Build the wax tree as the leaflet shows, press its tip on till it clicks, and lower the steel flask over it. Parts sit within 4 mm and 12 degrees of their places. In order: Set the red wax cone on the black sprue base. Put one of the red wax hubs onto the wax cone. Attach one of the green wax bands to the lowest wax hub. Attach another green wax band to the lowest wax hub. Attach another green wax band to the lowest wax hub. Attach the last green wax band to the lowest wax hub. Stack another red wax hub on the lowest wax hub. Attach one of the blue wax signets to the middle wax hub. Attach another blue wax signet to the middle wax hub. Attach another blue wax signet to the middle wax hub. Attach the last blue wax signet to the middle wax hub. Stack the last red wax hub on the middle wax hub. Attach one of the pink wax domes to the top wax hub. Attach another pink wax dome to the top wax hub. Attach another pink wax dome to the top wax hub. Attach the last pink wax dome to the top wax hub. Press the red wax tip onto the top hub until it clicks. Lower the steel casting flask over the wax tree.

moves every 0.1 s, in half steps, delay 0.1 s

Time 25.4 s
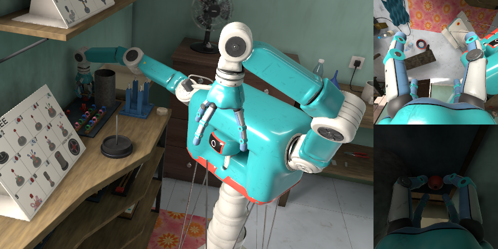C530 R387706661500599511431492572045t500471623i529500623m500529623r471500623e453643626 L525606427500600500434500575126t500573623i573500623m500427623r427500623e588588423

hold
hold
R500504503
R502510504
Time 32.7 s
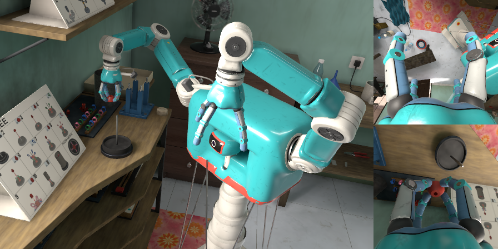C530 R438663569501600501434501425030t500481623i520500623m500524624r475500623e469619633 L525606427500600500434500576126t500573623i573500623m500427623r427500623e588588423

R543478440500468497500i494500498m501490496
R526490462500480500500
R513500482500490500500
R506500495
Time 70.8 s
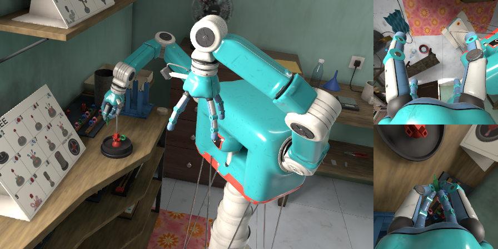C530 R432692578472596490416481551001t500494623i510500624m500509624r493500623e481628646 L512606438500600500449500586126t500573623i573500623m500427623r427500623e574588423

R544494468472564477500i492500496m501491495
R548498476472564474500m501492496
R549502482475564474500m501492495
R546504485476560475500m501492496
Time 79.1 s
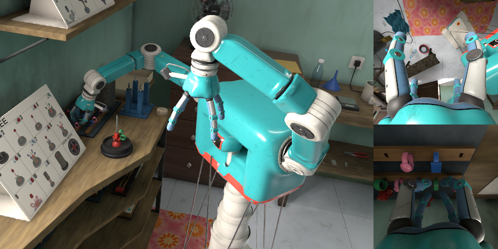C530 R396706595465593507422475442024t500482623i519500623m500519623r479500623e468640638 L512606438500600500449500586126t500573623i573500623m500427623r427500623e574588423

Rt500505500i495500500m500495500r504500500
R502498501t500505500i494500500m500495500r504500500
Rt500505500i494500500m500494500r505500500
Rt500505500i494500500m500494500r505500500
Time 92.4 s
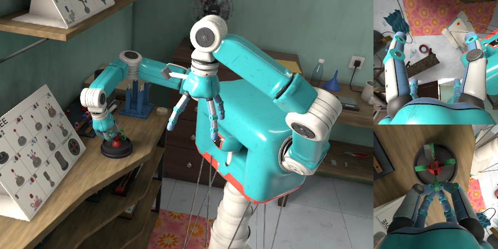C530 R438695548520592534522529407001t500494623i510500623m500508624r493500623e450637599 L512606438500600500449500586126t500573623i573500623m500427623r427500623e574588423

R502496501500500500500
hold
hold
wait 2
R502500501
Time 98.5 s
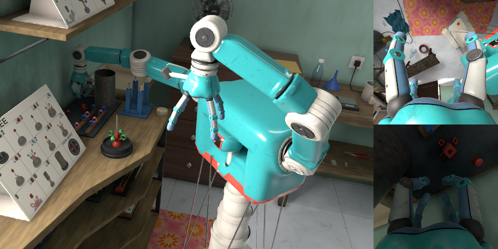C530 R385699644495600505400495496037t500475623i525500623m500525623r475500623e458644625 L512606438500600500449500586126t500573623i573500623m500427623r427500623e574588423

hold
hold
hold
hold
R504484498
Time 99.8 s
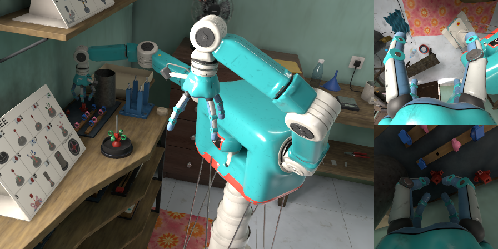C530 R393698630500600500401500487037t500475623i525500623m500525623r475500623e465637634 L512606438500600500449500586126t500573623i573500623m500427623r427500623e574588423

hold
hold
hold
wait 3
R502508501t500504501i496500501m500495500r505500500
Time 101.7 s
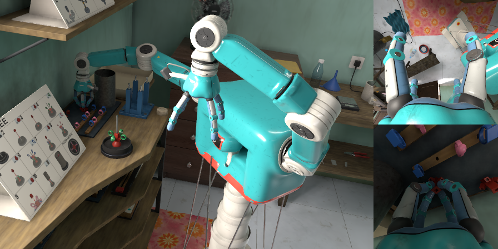C530 R393705630500600500401500487012t500488624i513500624m500513624r488500624e464640633 L512606438500600500449500586126t500573623i573500623m500427623r427500623e574588423

Rt500505497i492500496m500492496r507500496
hold
hold
R502486497500498500500
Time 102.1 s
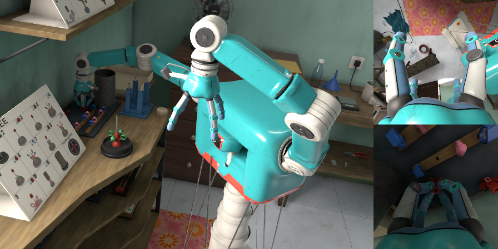C530 R393705630500600500401500487011t500488623i513500624m500513624r489500624e464640633 L512606438500600500449500586126t500573623i573500623m500427623r427500623e574588423

R504472491500496500500
R515458474502488501500
R526448452502478501500
R539438432500472500500
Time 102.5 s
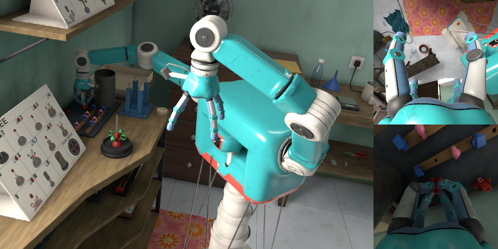C530 R395698625500600500402500481011t500488623i513500624m500513624r489500624e467636636 L512606438500600500449500586126t500573623i573500623m500427623r427500623e574588423

R549434422500468500500
R556438419500466500500
R564446418500466500500t500506498i491500496m500491496r508500496
R568452419501466498500t500507497i490500495m500490495r509500495
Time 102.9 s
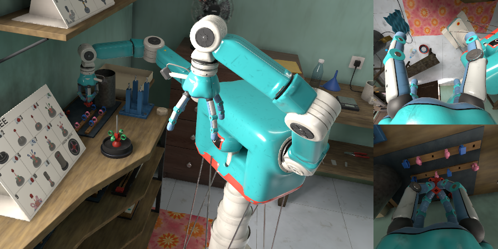C530 R405685608499600501410499457011t500488623i513500624m500513624r489500624e472630639 L512606438500600500449500586126t500573623i573500623m500427623r427500623e574588423

R568456416501466498500
R568456416500466500500e502484497
R568454416500466500500e496482489
R567450418500468500500
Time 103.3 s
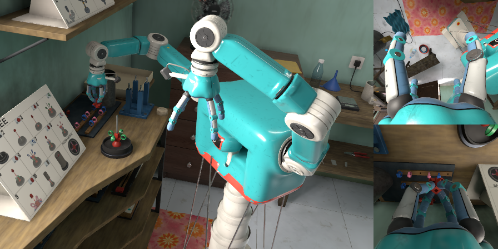C530 R420676589499600501424500435010t500489624i513500624m500513624r489500623e472626639 L512606438500600500449500586126t500573623i573500623m500427623r427500623e574588423

R565450416500468497500
R565448416500466497500
R562448421501468498500
R556454432500472500500
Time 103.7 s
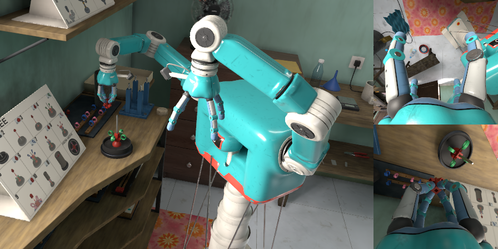C530 R434665571499600501442501418010t500489624i513500624m500513624r489500623e467624632 L512606438500600500449500586126t500573623i573500623m500427623r427500623e574588423

R546464445500478500500
R533478462500486500500
R518492479500492500500
R507498490e499494494
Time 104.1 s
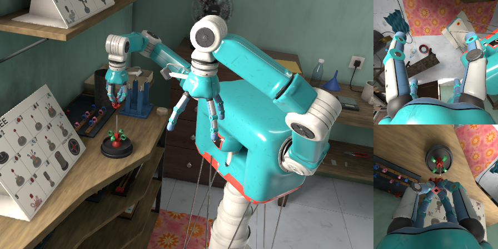C530 R443659560498600502455501411010t500489624i513500624m500513624r489500623e464623626 L512606438500600500449500586126t500573623i573500623m500427623r427500623e574588423

hold
R502496501498500499500
hold
R502498501
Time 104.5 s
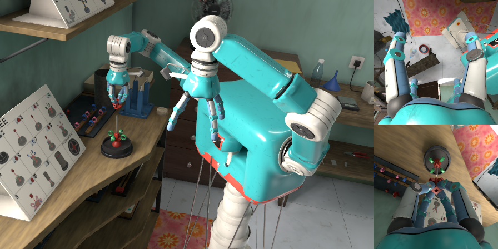C530 R443659559499600501456501410010t500489624i513500624m500513624r489500623e464622626 L512606438500600500449500586126t500573623i573500623m500427623r427500623e574588423

hold
hold
R500510500500500497500
R500520500
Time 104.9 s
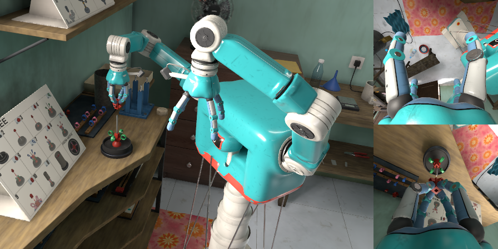C530 R443660559500600501456501410010t500489624i513500624m500513624r489500623e464622626 L512606438500600500449500586126t500573623i573500623m500427623r427500623e574588423

R500526500498498496500
R500522500
R502512501
R502502501
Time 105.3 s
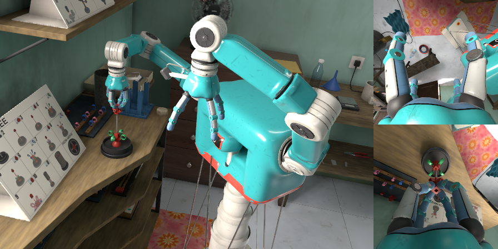C530 R443665559502600500456501410010t500489624i513500624m500513624r489500623e464624626 L512606438500600500449500586126t500573623i573500623m500427623r427500623e574588423

hold
hold
R500500503
R500504503
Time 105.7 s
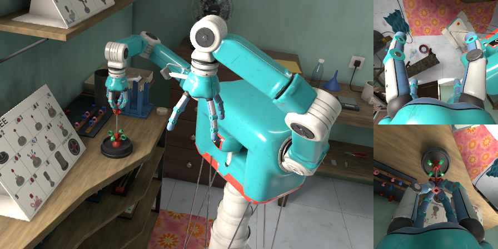C530 R443665559502600500456501410010t500489624i513500624m500513624r489500623e464624627 L512606438500600500449500586126t500573623i573500623m500427623r427500623e574588423

R502506501
R502506501
R500508500
R500508500
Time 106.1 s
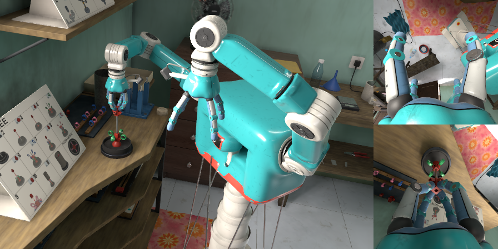C530 R443667559502600500456501410010t500489624i513500624m500513624r489500623e464625627 L512606438500600500449500586126t500573623i573500623m500427623r427500623e574588423

R502506501
hold
hold
hold
R503504500
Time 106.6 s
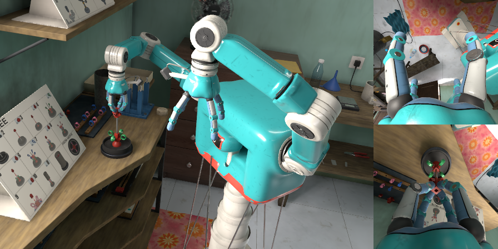C530 R443669559502600500456501410010t500489624i513500624m500513624r489500623e464625627 L512606438500600500449500586126t500573623i573500623m500427623r427500623e574588423

R503514500
R502528501
R500538500
R500540500
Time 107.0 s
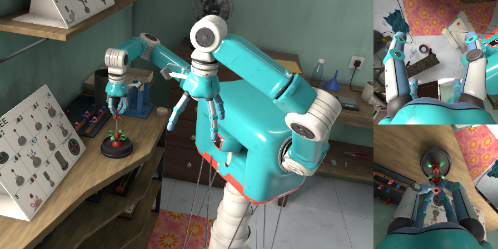C530 R443674559502600500456501410010t500489624i513500624m500513624r489500623e464627628 L512606438500600500449500586126t500573623i573500623m500427623r427500623e574588423

R503542500
R502542501
R502540501m501490496
R502530501m501490496
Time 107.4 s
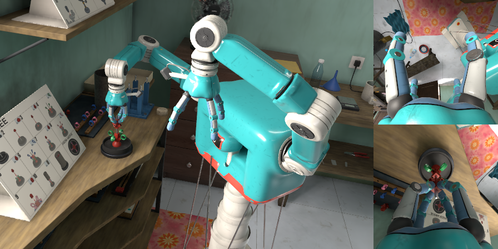C530 R443682559502600500456501410010t500489624i513500624m500513624r489500623e463629628 L512606438500600500449500586126t500573623i573500623m500427623r427500623e574588423

R501518498m501490495
R500508500t500507496m501490495
R502500501
Rm501491495
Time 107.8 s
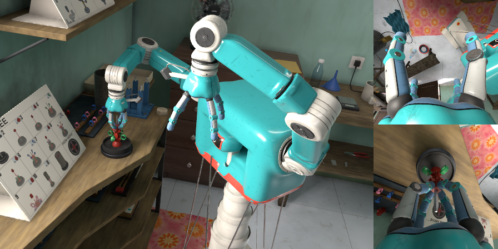C530 R443687559502600500456501410010t500489623i513500624m500512624r489500623e463631628 L512606438500600500449500586126t500573623i573500623m500427623r427500623e574588423

Rm501490496
Rt500505498i493500497m501493497r507500497
Rt500502499i497500499m500497499r502500499
Rt500499500i501500500m500501500r499500500
Rt500498500i502500500m500502500r498500500
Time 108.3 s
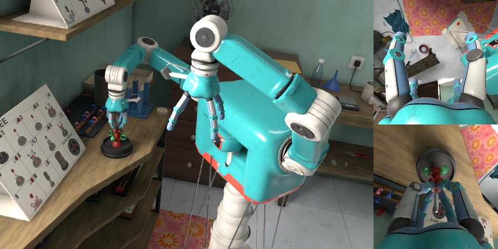C530 R443687559502600500456501410013t500487624i514500624m500514624r487500624e463630628 L512606438500600500449500586126t500573623i573500623m500427623r427500623e574588423

Rt500497500i503500500m500503500r497500500
Rt500496500i504500500m500504500r496500500
Rt500495499i504500499m500505499r495500499
Rm500503499
Rt500498500r497500500
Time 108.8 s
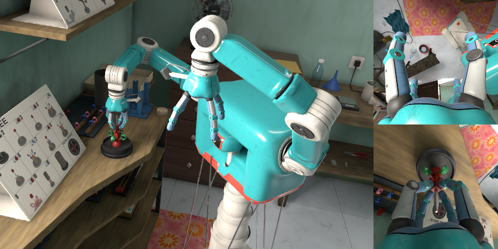C530 R443687559502600500456501410022t500483623i518500623m500518624r483500623e463630628 L512606438500600500449500586126t500573623i573500623m500427623r427500623e574588423

hold
hold
hold
R502484501t500492500i508500500m500508500r492500500
R502470501t500491500i509500500m500509500r491500500
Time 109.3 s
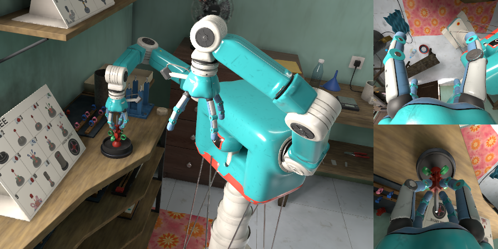C530 R443687559502600500456501410024t500481623i519500623m500519623r481500623e463630628 L512606438500600500449500586126t500573623i573500623m500427623r427500623e574588423

R500454500
R502446501e505478496
R502442501
R502446504500502500500
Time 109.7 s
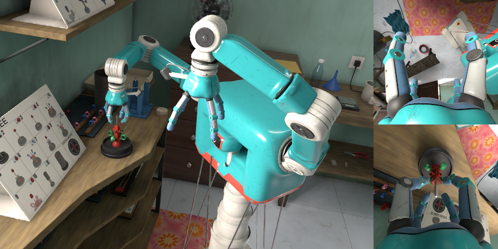C530 R443677559502600500456501410041t500473623i527500623m500527623r473500623e464626628 L512606438500600500449500586126t500573623i573500623m500427623r427500623e574588423

R498468523502506504500
R492490547503510510500
R489504562502512514500
R487510570501514516500
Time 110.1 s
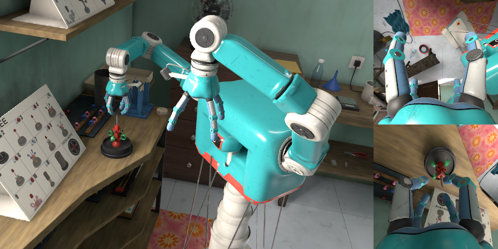C530 R442672566497600501451500413042t500472623i528500623m500528623r473500623e469625634 L512606438500600500449500586126t500573623i573500623m500427623r427500623e574588423

R482516584501516518500
R477522598502520521500
R472530604500522523500
R466536605499522524500
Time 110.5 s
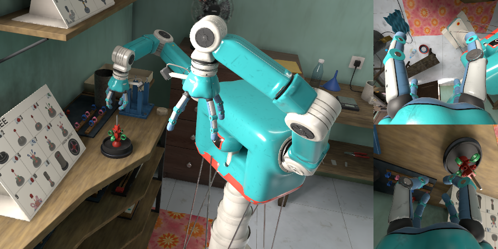C530 R438676582485599503442494419042t500472623i528500623m500528623r472500623e480625645 L512606438500600500449500586126t500573623i573500623m500427623r427500623e574588423

R460542603498522526500
R458548599498520526500
R458552599496520525500e552500524
R461552596495520524500e542500517
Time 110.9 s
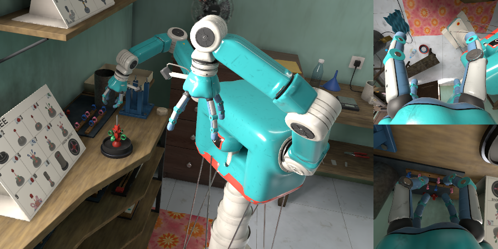C530 R428687608465593507431479431042t500472623i528500623m500528623r472500623e498624655 L512606438500600500449500586126t500573623i573500623m500427623r427500623e574588423

R465550586496518522500
R471546576497514518500
R477534550498508513500
R486520525497504508500
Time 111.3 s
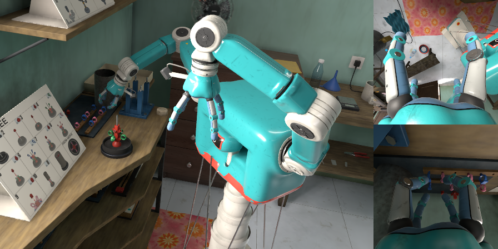C530 R420698626453588509427467440042t500472623i528500623m500528623r472500623e502623656 L512606438500600500449500586126t500573623i573500623m500427623r427500623e574588423

R494510508
R499502502500502500500
hold
R502496501
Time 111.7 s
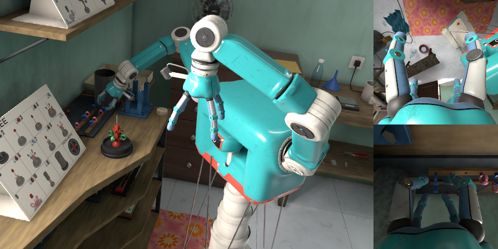C530 R418700628451587509427464442042t500472623i528500623m500528623r472500623e501623656 L512606438500600500449500586126t500573623i573500623m500427623r427500623e574588423

hold
hold
hold
R497506500t500506500i495500500m500495500r505500500
R493514502
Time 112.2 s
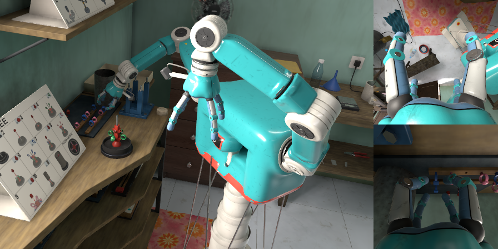C530 R418701628451587509427465442040t500474623i527500623m500527623r473500623e501623656 L512606438500600500449500586126t500573623i573500623m500427623r427500623e574588423

R489518502t500506500m500495500r505500500
R489520502t500506500i495500500m500495500r505500500
R490516503t500505500i495500500m500495500r505500500
R496508502t500505500i495500500m500495500r505500500
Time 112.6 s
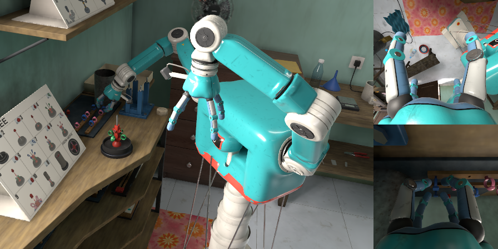C530 R416705628451587509427465442026t500482623i521500623m500521623r479500623e497624655 L512606438500600500449500586126t500573623i573500623m500427623r427500623e574588423

R499502502t500506500i495500500m500495500r505500500
Rt500505500i495500500m500495500r505500500
Rt500506500i495500500m500494500r506500500
Rt500506500i495500500m500494500r506500500
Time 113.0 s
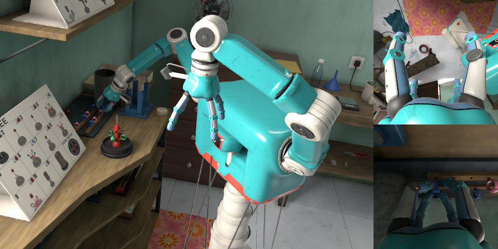C530 R416706628451587509427465442014t500488623i516500623m500515624r485500624e497624655 L512606438500600500449500586126t500573623i573500623m500427623r427500623e574588423

Rt500506500i495500500m500494500r506500500
Rt500506500i495500500m500494500r506500500
Rt500505500i494500500m500494500r506500500
Rt500501499i494500499m500498499r507500499
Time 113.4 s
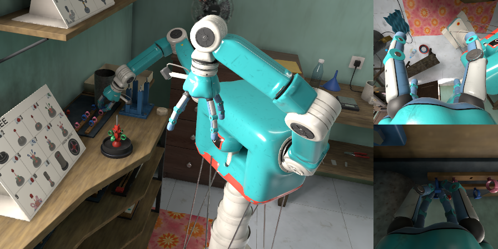C530 R415706628451587509427465442003t500494624i511500624m500511625r491500624e497624655 L512606438500600500449500586126t500573623i573500623m500427623r427500623e574588423

Rt500504498i496500498m500495497r504500498
Rt500507496i492500495m500490494r507500495
Rt500508496i491500494m500488494r507500495
Ri491500495
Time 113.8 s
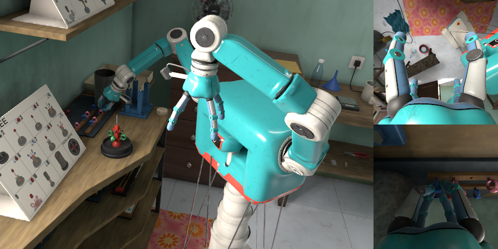C530 R415706628451587509427464442001t500495624i510500623m500510624r494500623e497624655 L512606438500600500449500586126t500573623i573500623m500427623r427500623e574588423

Rm500490495
Rr508500496
Rm500490495
hold
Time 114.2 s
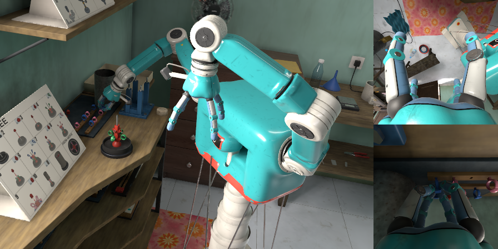C530 R415706628451587509427464442001t500495624i510500623m500509624r493500623e497624655 L512606438500600500449500586126t500573623i573500623m500427623r427500623e574588423

R503490500
R503480500
R508472493506492499500
R520470480514478495500
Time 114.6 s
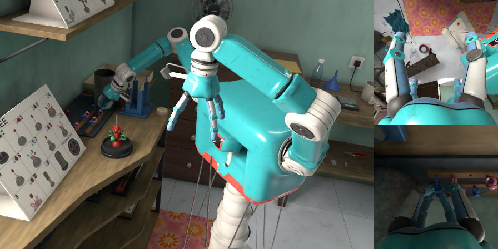C530 R416703628451587509428466439000t500495623i510500623m500509624r494500623e499624655 L512606438500600500449500586126t500573623i573500623m500427623r427500623e574588423

R532470464524462491500
R543470452532446487500
R549468442535438484500t500505497i494500497m500493497r505500497
R550470437535436484500
